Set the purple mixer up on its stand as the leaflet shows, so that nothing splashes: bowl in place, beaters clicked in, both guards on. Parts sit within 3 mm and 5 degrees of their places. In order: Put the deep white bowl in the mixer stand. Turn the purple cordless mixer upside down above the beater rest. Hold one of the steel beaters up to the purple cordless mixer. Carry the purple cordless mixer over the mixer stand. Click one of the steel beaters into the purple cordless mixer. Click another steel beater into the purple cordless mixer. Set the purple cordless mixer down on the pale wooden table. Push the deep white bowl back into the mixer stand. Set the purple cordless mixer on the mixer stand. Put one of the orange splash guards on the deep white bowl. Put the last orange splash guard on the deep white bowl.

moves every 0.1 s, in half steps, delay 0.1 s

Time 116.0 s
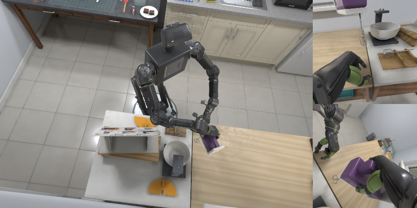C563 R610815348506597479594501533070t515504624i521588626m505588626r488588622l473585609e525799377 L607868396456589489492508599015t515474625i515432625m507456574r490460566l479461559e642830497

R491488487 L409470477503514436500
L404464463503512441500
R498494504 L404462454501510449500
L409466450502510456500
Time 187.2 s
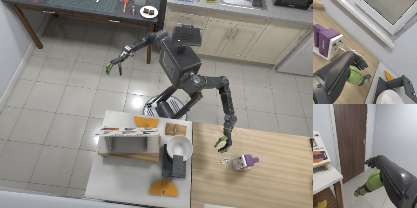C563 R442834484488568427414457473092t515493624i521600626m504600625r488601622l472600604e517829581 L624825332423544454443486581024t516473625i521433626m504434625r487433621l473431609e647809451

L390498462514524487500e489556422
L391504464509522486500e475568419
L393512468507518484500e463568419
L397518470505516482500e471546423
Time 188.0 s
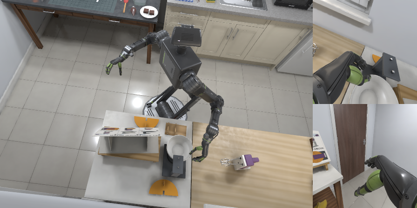C563 R442834484488568427414457473092t515493624i521600626m504600625r488601622l472600604e517829581 L584834320427565478461488591024t515473625i521433626m504434625r487433621l473431609e639827421

L480534497500502496500
L494522500
L500510500
hold
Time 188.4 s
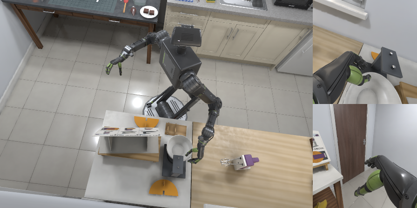C563 R442834484488568427414457473092t515493624i521600626m504600625r488601622l472600604e517829581 L582840320428566478462488592024t515473625i521433626m504434625r487433621l473431609e637829421

L498500500
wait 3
L496506500
L494514498
L492526496498502498500
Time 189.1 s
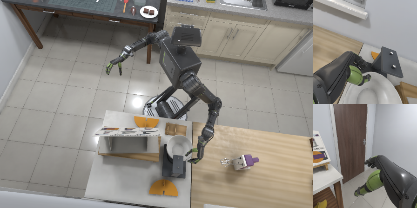C563 R442834484488568427414457473092t515493624i521600626m504600625r488601622l472600604e517829581 L582841320428566478462488592024t515473625i521433626m504434625r487433621l473431609e636829421

L492534496496502498500
L492538496
L496536498
L498526500
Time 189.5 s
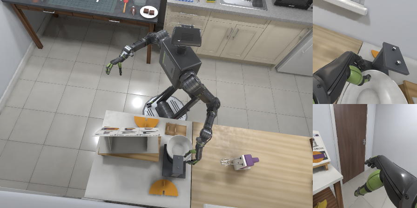C563 R442834484488568427414457473092t515493624i521600626m504600625r488601622l472600604e517829581 L581848319428566478462490592024t515473625i521433626m504434625r487433621l473431609e633832423

L498516500
L498506500
L498502500
hold
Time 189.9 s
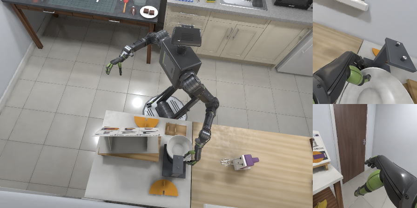C563 R442834484488568427414457473092t515493624i521600626m504600625r488601622l472600604e517829581 L581852319428566477462490592024t515473625i521433626m504434625r487433621l473431609e633833423

hold
Lt500494500i500506500m500504501r500505500l500505500
hold
Lt499494499i500506499m500505500r500505500l500505500
Lt499494500i500507500m500506500r500505500l500506500
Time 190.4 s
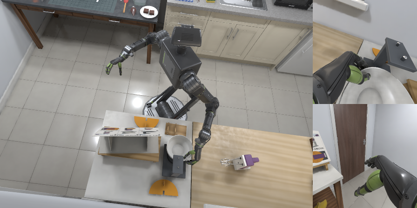C563 R442834484488568427414457473092t515493624i521600626m504600625r488601622l472600604e517829581 L581852319428566477462490592014t515467625i521439626m504437626r487438621l473435609e633833423

Lt500495500m500506500r500505500l500506500
Lt500496500i500505500m500506500r500505500l500506500
Lt500494500i500507500m500506500r500505500l500506500
Lt500494500m500506500r500505500l500506500
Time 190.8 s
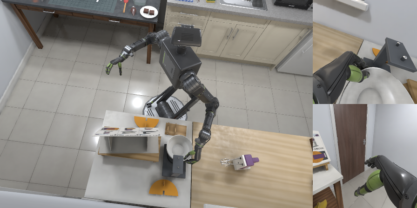C563 R442834484488568427414457473092t515493624i521600626m504600625r488601622l472600604e517829581 L581852319428566477462490592002t515462625i521445626m504445626r487444622l472443610e633833423

Lt500498499i500503499m500501499r500508500l500507500
Lt502481492i499511495m500504497
Lt505464480i499518490m501507495
Lt507454470i498524486m501511494
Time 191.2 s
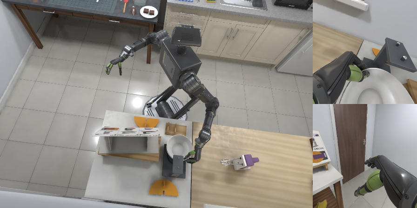C563 R442834484488568427414457473092t515493624i521600626m504600625r488601622l472600604e517829581 L581852319428566478462490592000t515460624i520447626m504448624r487451622l472449610e633833423

Lt507457471i499525485
Lt506458473i499528485m501513494r502507497l500501500
L500492498r502508496
L498486496500498500500m499514493
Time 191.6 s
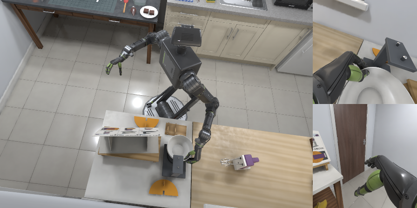C563 R442834484488568427414457473092t515493624i521600626m504600625r488601622l472600604e517829581 L581851319428566477462490592000t517458624i521447626m509448625r488452622l472450610e633832423

L494480488500494500500
L489480478502490500500
L485486469504486500500
L483496465504484500500
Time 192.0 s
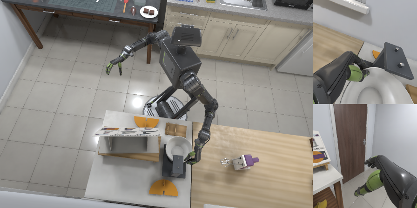C563 R442834484488568427414457473092t515493624i521600626m504600625r488601622l472600604e517829581 L579848314430566473456489589000t517459624i521447626m507448625r488452621l472451610e630835418

L485502473502488500500
L491504482502492500500
Le498502492
hold
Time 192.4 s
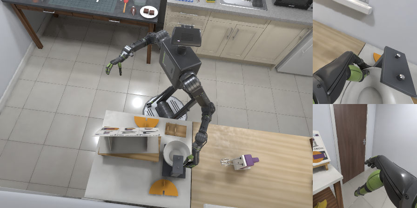C563 R442834484488568427414457473092t515493624i521600626m504600625r488601622l472600604e517829581 L577849310432567469450489586000t517458624i521447626m507448625r488452621l472451610e626837415

hold
hold
hold
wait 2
Li497527485m498514492r501506497
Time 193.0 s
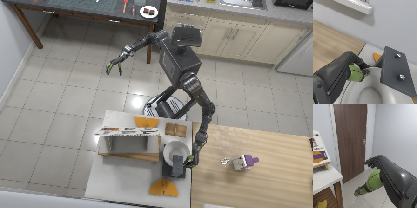C563 R442834484488568427414457473092t515493624i521600626m504600625r488601622l472600604e517829581 L577849310432567469450489586000t517458624i521447626m506448624r488452621l472451610e626837415

L498498502
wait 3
L500502502502500502500
L502508502504500504500
L502514502504500504500
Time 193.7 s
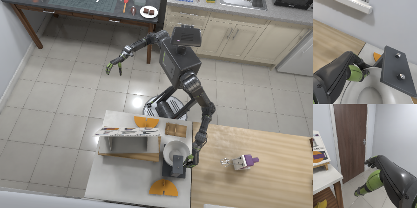C563 R442834484488568427414457473092t515493624i521600626m504600625r488601622l472600604e517829581 L578850310431566470450487586000t516458624i521447626m506448624r488452621l472451610e626837415

L502516502504500502500
L500514500504500502500
L500508500
L498502500
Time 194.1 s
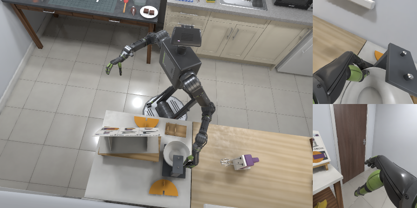C563 R442834484488568427414457473092t515493624i521600626m504600625r488601622l472600604e517829581 L578853310430566471450485585000t516458624i521447626m506448624r488452621l472451610e626837415

hold
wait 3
L500498498t501477490i499514494m499507496r500503498
Lt500499500i500501500m500501500r500501500
L500496498t500502500i500498500m500498500r500498500l500498500
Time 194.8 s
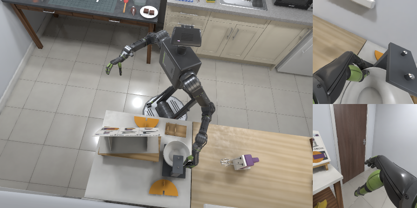C563 R442834484488568427414457473092t515493624i521600626m504600625r488601622l472600604e517829581 L578853310430566471450485585000t516459624i522447626m505448624r488452621l472451610e626837415

Lt500503499i500496500m501496500r500496500l500496500
L500490500t500509499i500486501m501489500r500483501l500487500
L500482500t499523499i501476498m500480500r500475501l500475500
L500468500t499531500i499472499m499470501r500466500l501474501
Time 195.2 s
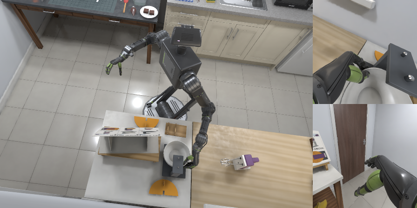C563 R442834484488568427414457473092t515493624i521600626m504600625r488601622l472600604e517829581 L578852310430566471450484585012t516466624i522438627m506440625r488442622l472442610e626837414

L502456500t499535500i499468498m499468501r500465499l500465496
L510442504498502502500i499478500m499477501l500477496
L522434505496506506500t500513500m499486499r500487499e534472499
L542426506492512512500t500504500m499494499l500494498
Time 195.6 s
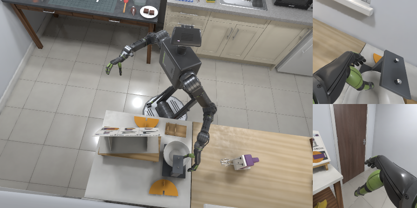C563 R442834484488568427414457473092t515493624i521600626m504600625r488601622l472600604e517829581 L580842311429565472451484586084t515503624i521403625m505406626r488403622l472405607e630833413

L556422510491516516500
L569422513489518518500
L577428513487522521500
L585436513485524525500e517486517
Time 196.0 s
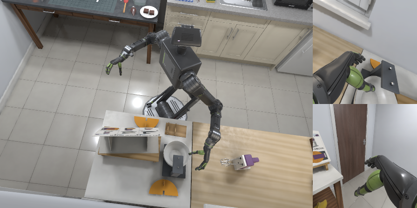C563 R442834484488568427414457473092t515493624i521600626m504600625r488601622l472600604e517829581 L592825313419554477465486592088t515505624i521401625m504402625r488401622l473403606e639825417

L589444515483526527500e502498504
L591450517483528529500e498500488
L593452516481530529500
L587456515481528527500
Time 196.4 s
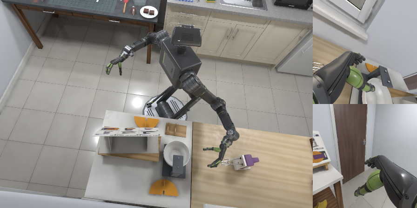C563 R442834484488568427414457473092t515493624i521600626m504600625r488601622l472600604e517829581 L611812317407535489486492599088t515505624i521401625m504402625r488401622l473403606e640824415

L577460513485524523500
L556470510489518516500
L534480507492512510500
L514490503
